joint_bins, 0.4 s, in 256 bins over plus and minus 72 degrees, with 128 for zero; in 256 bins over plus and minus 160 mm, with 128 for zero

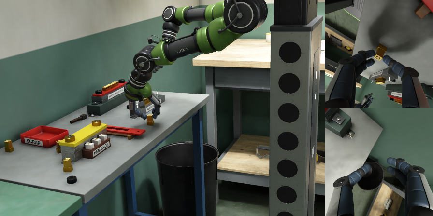R joints 16 1 86 26 -88 25, 543 -297 111, 56 -9 -82, 50 -75 43, 37, tips 0 -28 145, 12 27 147, -12 26 146. L joints -1 -21 93 10 -40 -148, 355 135 40, -3 -49 -87, 88 40 -26, 17, tips 0 17 146, 12 -17 147, -12 -17 147. Torso joints 833. Base. Camera -350 1433 519, 43 -85 -30, -90 -43 -6

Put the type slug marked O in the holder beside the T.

128 128 128 128 128 128 75 128 128 128 128 128 128 128 128 128 128 128 128 128 128 128 11 128 126 128 128 130 128 128 133 128 128 128 128 128
